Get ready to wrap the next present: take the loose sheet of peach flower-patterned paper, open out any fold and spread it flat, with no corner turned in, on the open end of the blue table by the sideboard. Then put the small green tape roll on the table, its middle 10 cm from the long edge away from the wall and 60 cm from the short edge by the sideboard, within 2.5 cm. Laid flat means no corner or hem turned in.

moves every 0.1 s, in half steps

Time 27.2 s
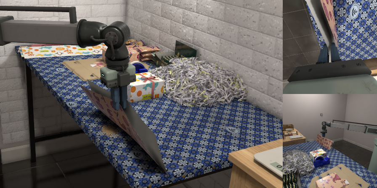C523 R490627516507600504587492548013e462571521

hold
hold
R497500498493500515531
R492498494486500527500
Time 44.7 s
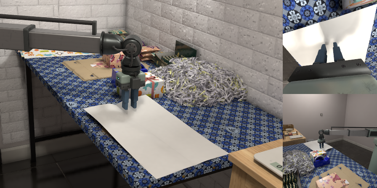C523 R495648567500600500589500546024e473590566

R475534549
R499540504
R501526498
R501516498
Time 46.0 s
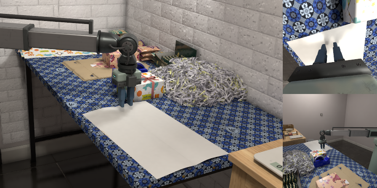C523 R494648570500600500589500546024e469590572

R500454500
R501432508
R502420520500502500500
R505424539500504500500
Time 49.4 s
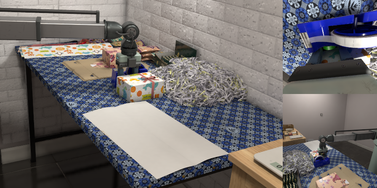C523 R495650628500600501593500537052e471592623

hold
R500502500
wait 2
R500500500500500500495
hold
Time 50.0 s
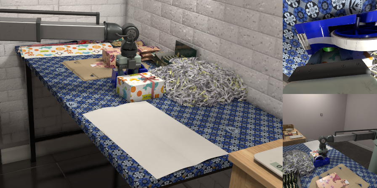C523 R495651628500600501593500537052e471593623

hold
R500500500500500500495
hold
R500500500500500500495
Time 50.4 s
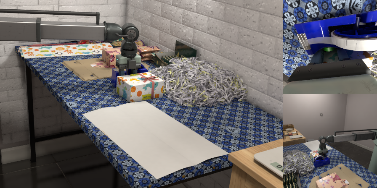C523 R495651628500600501593500537043e471593623

hold
R500500500500500500495
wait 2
R500486500
R500472500
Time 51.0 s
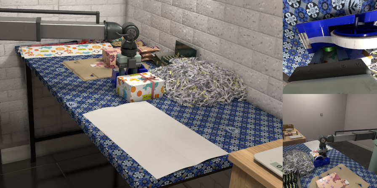C523 R495649628500600501593500537042e471592623

R500454500
R500440500
R498426499
R492412497
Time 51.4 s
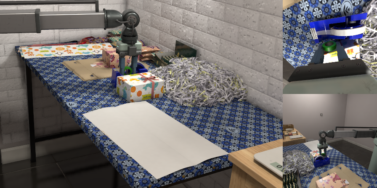C523 R495635627500600501593500537042e471580623

R475414483
R453420466
R431450449
R417480441
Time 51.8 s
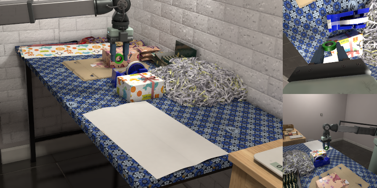C523 R483621619500600501593500537042e461566617

R411494436
R410502437
R412514437
R419528442
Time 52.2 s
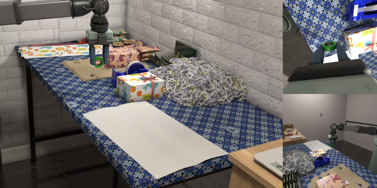C523 R464622605500600501593500537042e442567604

R439558455
R461586472
R486590489
R496580495
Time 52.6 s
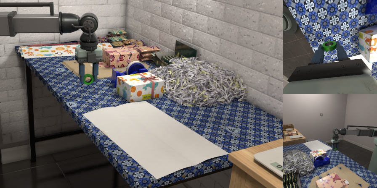C523 R457637600500600501593500537042e433581598

R500568500
R500554500
R500536500
R500522500
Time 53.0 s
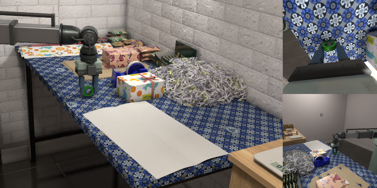C523 R457650600500600500593500537042e433592598

R500510500
R500502500
hold
hold
R500500500500500500524
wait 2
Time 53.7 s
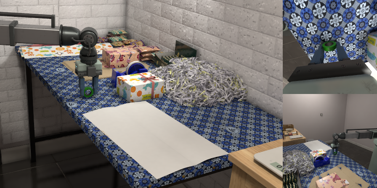C523 R457651600500600501593500537044e432593598

hold
hold
hold
hold
hold
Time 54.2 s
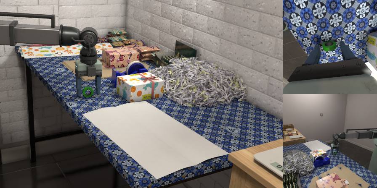C523 R457651600500600501593500537066e432593598

R500482500
R500462500
R500438500
R500422500
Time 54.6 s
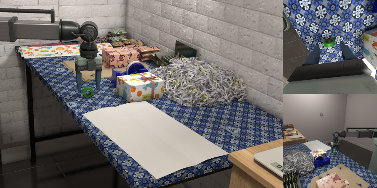C523 R457643600500600501593500537066e432586598

R500404500
R500398500
R500402500
R500418500
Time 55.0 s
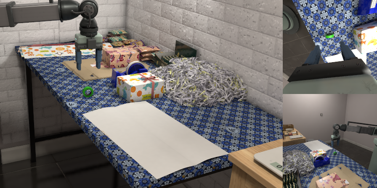C523 R457624600500600501593500537066e433567598

R500438500
R500456500
R500480500
R500494500
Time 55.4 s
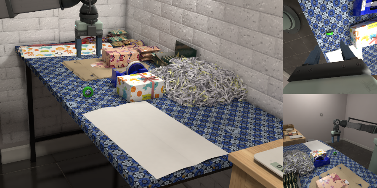C523 R457612600500600501593500537066e433559598

hold
hold
hold
hold
